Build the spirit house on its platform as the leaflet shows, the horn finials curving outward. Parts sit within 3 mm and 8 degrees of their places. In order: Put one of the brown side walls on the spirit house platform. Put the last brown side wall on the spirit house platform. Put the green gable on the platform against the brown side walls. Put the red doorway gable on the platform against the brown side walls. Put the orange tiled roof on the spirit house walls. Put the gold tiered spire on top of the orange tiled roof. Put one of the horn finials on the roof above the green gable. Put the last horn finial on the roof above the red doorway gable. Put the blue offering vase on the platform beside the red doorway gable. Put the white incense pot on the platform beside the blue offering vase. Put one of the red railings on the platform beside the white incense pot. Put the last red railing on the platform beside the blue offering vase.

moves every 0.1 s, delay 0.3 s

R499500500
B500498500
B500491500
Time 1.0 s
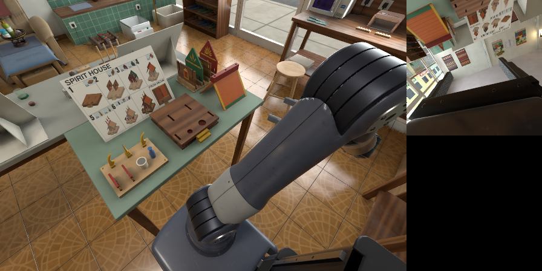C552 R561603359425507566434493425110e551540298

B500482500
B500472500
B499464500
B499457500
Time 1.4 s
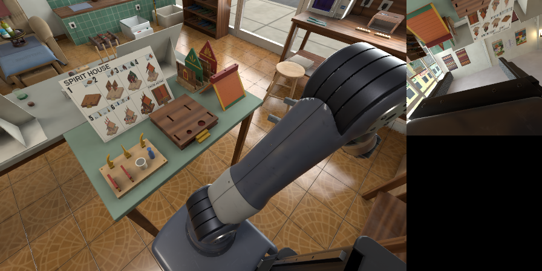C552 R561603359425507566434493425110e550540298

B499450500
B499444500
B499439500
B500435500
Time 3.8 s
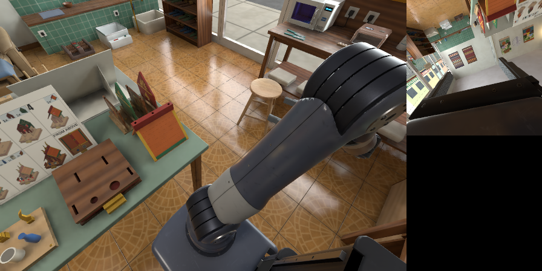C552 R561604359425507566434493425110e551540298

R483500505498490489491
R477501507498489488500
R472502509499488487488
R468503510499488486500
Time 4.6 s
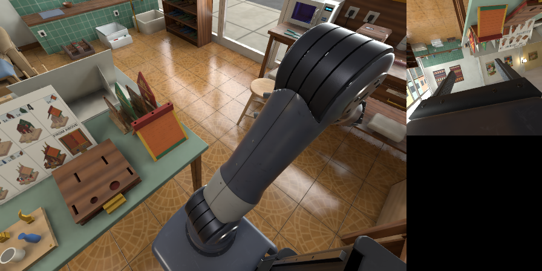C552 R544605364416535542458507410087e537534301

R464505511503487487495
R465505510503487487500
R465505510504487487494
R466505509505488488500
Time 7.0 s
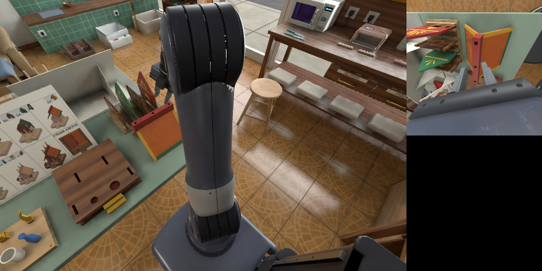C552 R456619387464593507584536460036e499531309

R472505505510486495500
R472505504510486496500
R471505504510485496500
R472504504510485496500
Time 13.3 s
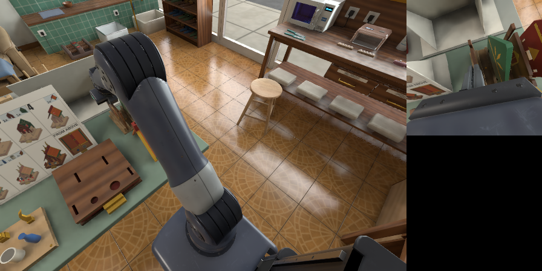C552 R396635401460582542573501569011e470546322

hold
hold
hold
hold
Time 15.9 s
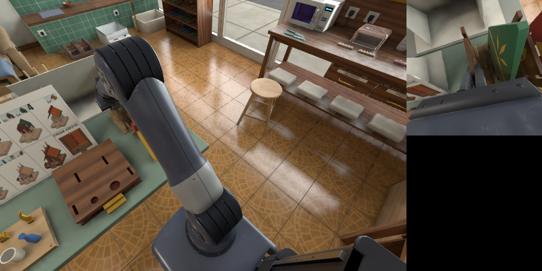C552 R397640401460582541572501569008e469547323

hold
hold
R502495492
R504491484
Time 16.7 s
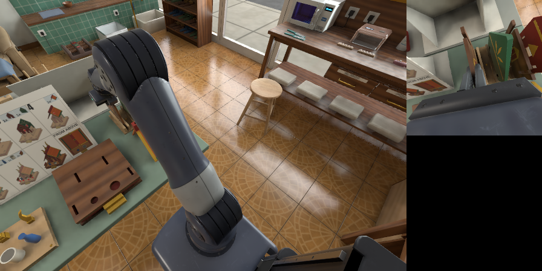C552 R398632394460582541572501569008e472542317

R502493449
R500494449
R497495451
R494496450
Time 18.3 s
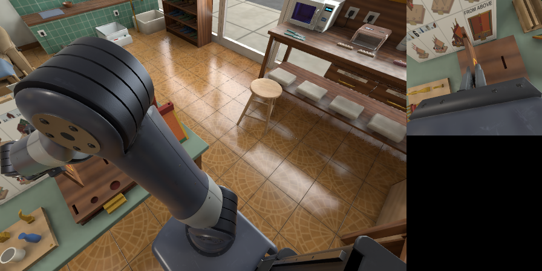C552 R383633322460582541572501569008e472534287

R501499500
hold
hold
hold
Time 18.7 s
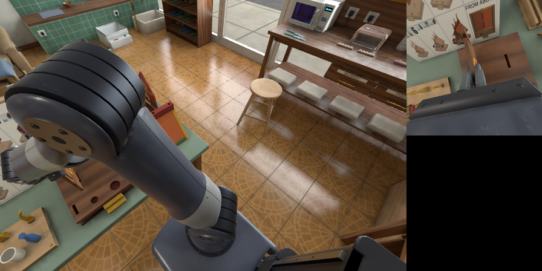C552 R382635321460582540572501569008e471534287

R501502501
R500505501
R500507500
R501508500
R501509500
R501509500
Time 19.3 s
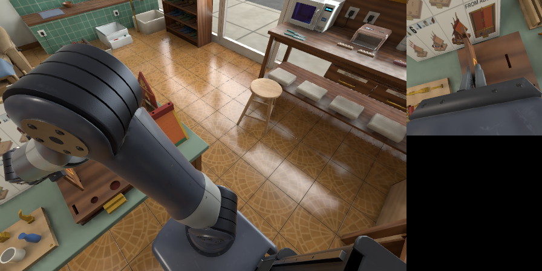C552 R382637321460582540572501569008e469535287

R501504500
R502501500
hold
hold
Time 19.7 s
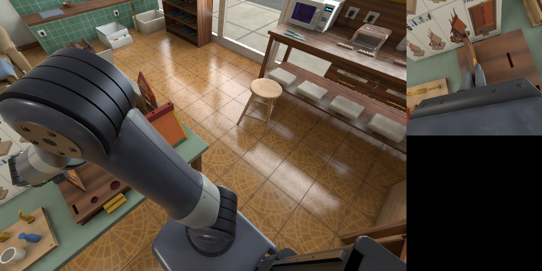C552 R382641321460582540572501569008e467536288

R501500500500500500514
hold
hold
hold
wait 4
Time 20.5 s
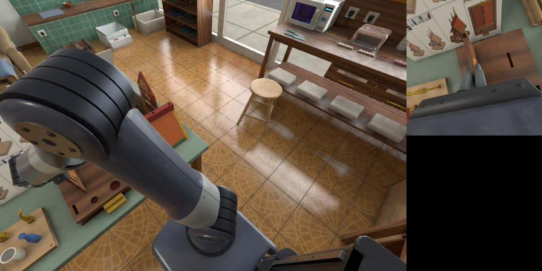C552 R382641321460582540572501569014e467536288

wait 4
R501499501
hold
R501499501
hold
hold
R504492498
R506483495
R509473493
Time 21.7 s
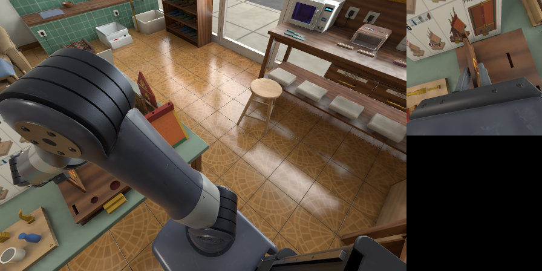C552 R382641321460582540572501569022e467536288

R512469496
R518470511
R522476528500500500505
R524482539
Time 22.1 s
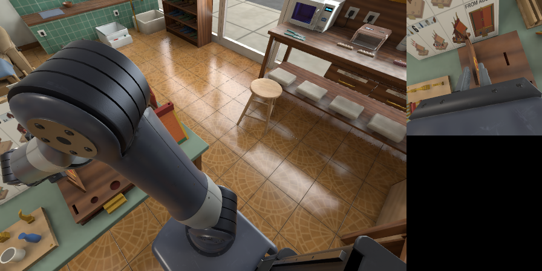C552 R385631319460582540572501569022e476532286

R525487544
R524491546
R523493547501500500505
R522495546
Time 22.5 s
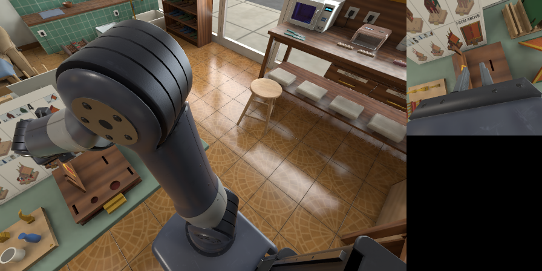C552 R395622334459582540572501570027e486529288

R522496547
R522497548
R521499546
R521500548
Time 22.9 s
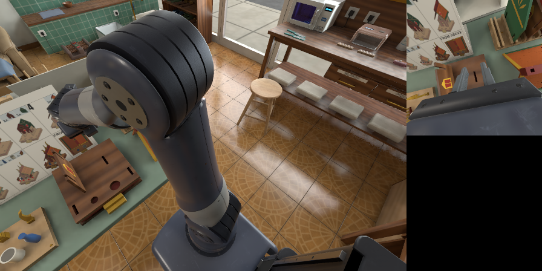C552 R404620355459582541572501570032e489529292

R520501548500500500504
R520502548
R519504547
R519506548
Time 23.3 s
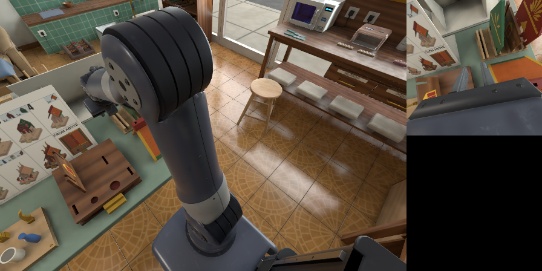C552 R413620376459582541572501570032e488530300

R517509549
R515513548
R513516545
R508519537
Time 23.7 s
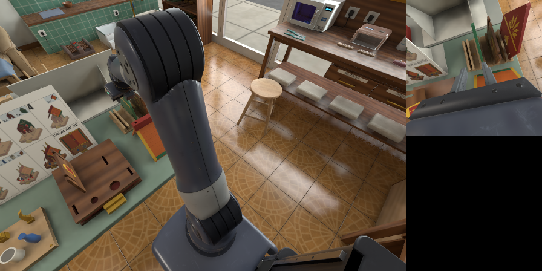C552 R421623397459582541572501570036e486535312

R503522529
R500520519
R499513509
R499506503
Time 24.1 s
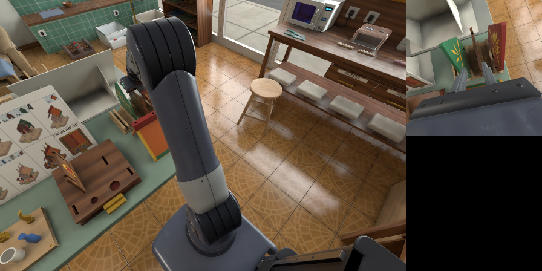C552 R424631414459582541572501570036e483542326

hold
hold
hold
hold
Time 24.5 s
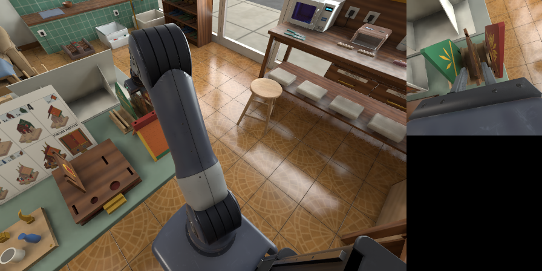C552 R424635417459581541572501569036e482545329

hold
R500499498
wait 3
R497507503
R493515507500500500490
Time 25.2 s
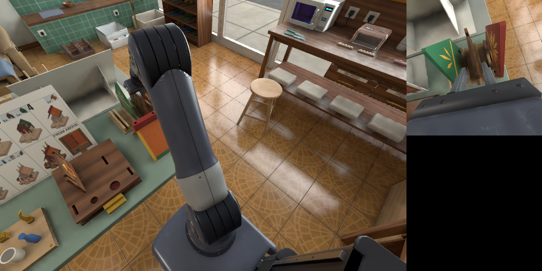C552 R423635417459581541572501569036e482544329

R491519509
R491519509501500500488
R492516507
R494512506
R498507503
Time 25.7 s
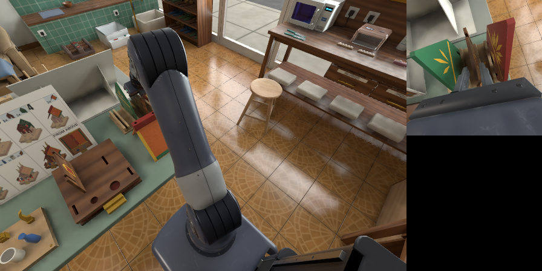C552 R420642420460582541572500569022e478550334

R500501501
hold
R501499499500500500481
hold
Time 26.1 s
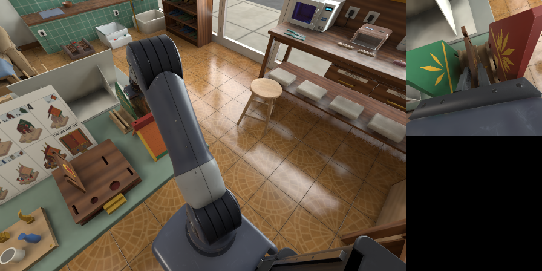C552 R418647422460581542572500569019e476552336

hold
hold
hold
hold
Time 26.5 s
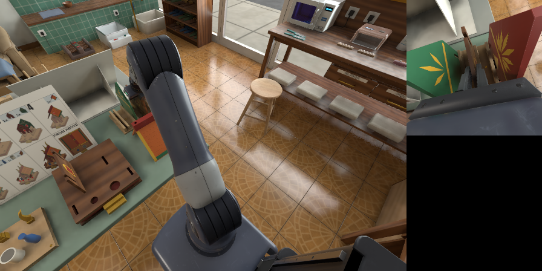C552 R418647422460581542572500569008e476552336

R501492500
R501485500
R501478500
R501475499
R501478499
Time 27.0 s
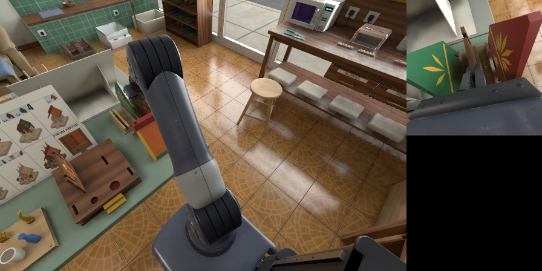C552 R418644422460581542572500569008e477551335

R500484499
R500492500
hold
hold
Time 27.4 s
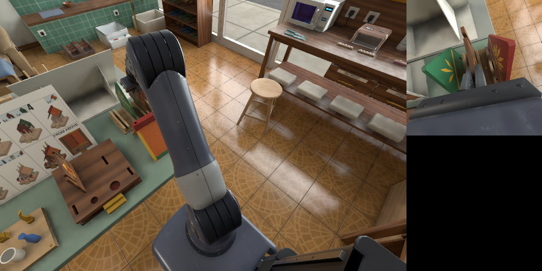C552 R418635422460581542572500569008e478548332

R501499499
R501498499
R501490499
R501480499
R501468498
R500459497500501500500
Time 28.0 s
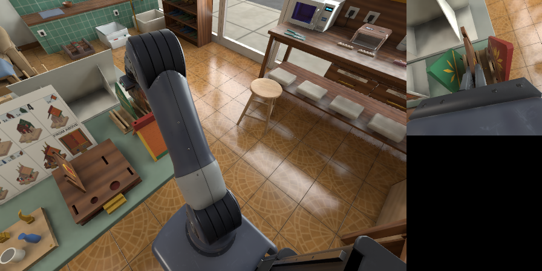C552 R418634422460581542572500569008e479548332

R500453495
R499449492
R498448488
R497449483
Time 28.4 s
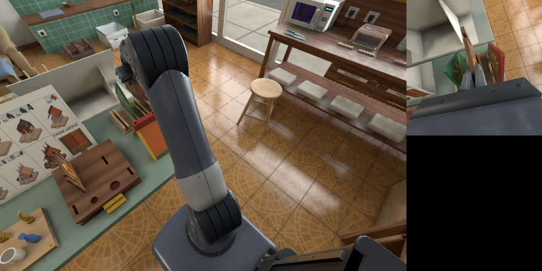C552 R418620421460581542572500569008e481543327

R496455474
R494462466
R492476459
R491488453
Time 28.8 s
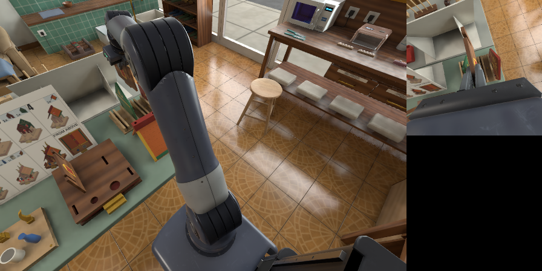C552 R417598415460581542572500569008e484537317

R491501449
R491511451
R491519453
R491523455
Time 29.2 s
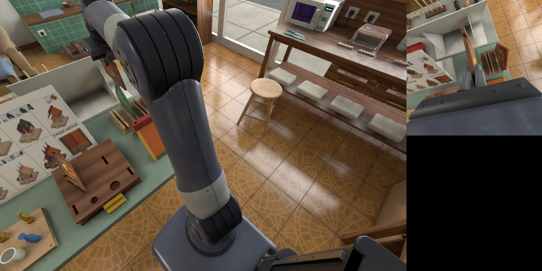C552 R413589396460581542572500569008e489531304

R491526455
R492528457
R493530459
R493531461
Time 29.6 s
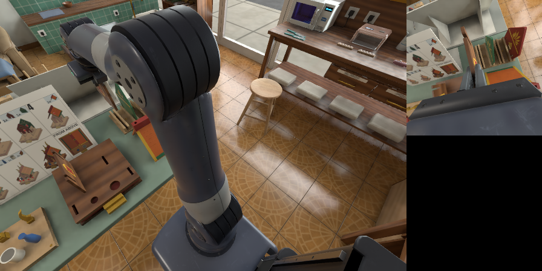C552 R408598376460581542572500569008e492529295

R493533462
R493535463
R494534467
R495531472
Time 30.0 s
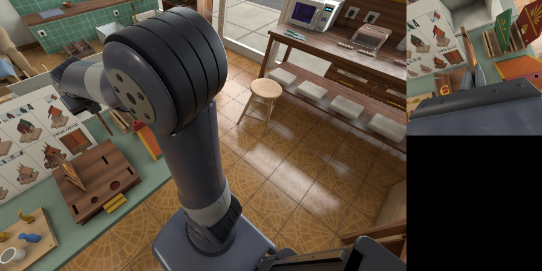C552 R405612358460581542572500569008e491528291

R496527478
R497524484
R499519490
R500514494
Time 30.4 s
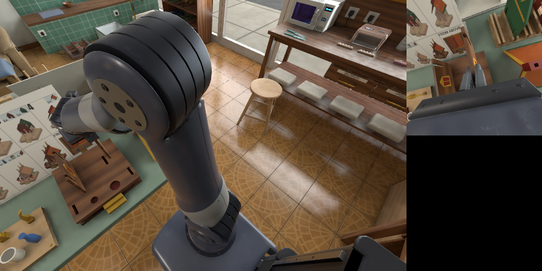C552 R402627344460582542572500569008e486529291

R501508497
hold
hold
hold
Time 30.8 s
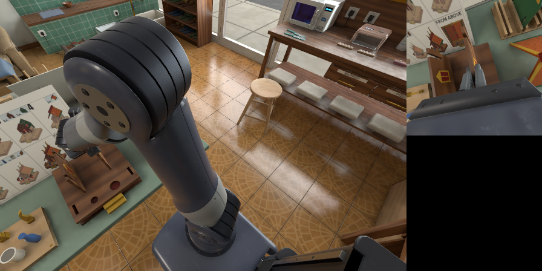C552 R401635340460582541572500569008e482530291

hold
hold
R501499502
hold
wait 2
